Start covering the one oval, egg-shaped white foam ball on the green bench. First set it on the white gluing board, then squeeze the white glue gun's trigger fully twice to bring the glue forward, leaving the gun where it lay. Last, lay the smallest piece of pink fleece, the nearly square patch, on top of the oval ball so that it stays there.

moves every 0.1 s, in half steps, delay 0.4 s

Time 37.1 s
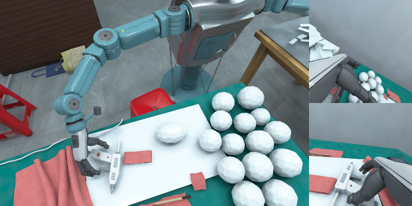C556 R445652296545588490478500403078t515500624i521593625m504593625e450605393 L625577358427538444433470568096t515512623i521394624m504394625e694597428

R602474488500538500500
R600484488500540500500
R596494487500540500500
R595500485500540500500e530478445 Le500502500
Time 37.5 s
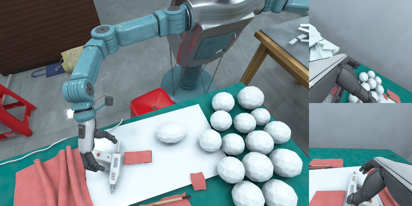C556 R458637295542589483461501408078t515500624i521593625m504593625e448605398 L625577358427538444433470568096t515512623i521394624m504394625e694597427

R596504487500540500500e540474437
R594502490500540500500e549472431
R595514494502540500500e560476426 L500500500
R595514494502540500500
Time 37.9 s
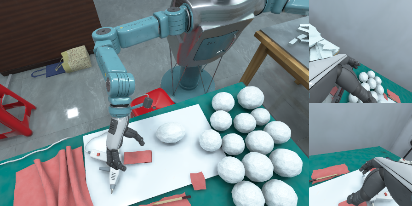C556 R479633293535589472437500422078t515500624i521593625m505593625e450604393 L625577358427539444433470568096t515512623i521394624m504394625e694597427

R594516498502536500500
R589520501500532502500
R583522503500528502500
R575522505500526500500e576494455
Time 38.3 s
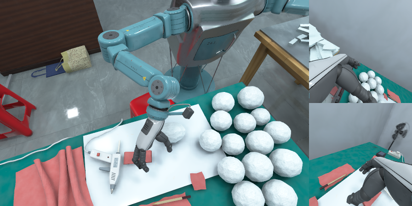C556 R499635290525589463417500444078t515500624i521593625m505593625e461598378 L625578358427539444433470568096t515512623i521394624m504394625e694598427

R563522505502522500500
R551518506502516500500
R528512504500508500500
hold
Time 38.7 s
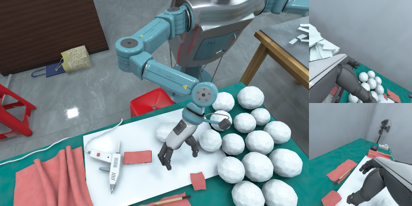C556 R517638290515590459406499466078t515500624i521593625m505593625e478596364 L625577358427539444433470568096t515512623i521394624m504394625e694598427

R500500500
hold
hold
Rt500499500i499502500m500493499
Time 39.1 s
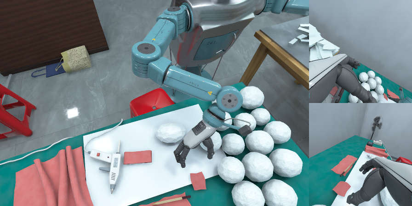C556 R528642291509590458402500478078t515500624i521593625m505593625e489596358 L625577358427539444433470568096t515512623i521394624m504394625e694597427

Rt500495500i497507500m500471489
Rt500490499i495510499m501457471
Rt500490499i495509499m501461457
Rt500493499i497505499m502479466
Rm501493482
